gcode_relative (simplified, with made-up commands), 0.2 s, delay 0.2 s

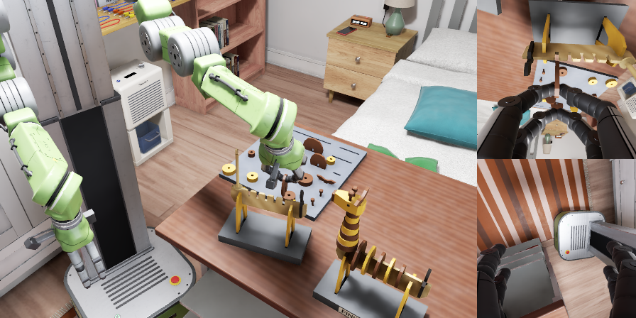R 392 -194 91, -23 0 -97, -97 1 23, 126, tips 18 -74 147, 18 74 147, -18 74 147, -18 -74 147. L 604 258 229, -24 43 -87, -87 -50 -1, 0, tips 18 8 146, 18 -7 146, -18 -4 145, -18 6 145. Base. Camera 1124 -289 855, -62 48 -62, 63 77 -3

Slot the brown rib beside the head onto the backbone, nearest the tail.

T2 G91 G1 X0.4 Y-0.3 Z0.2
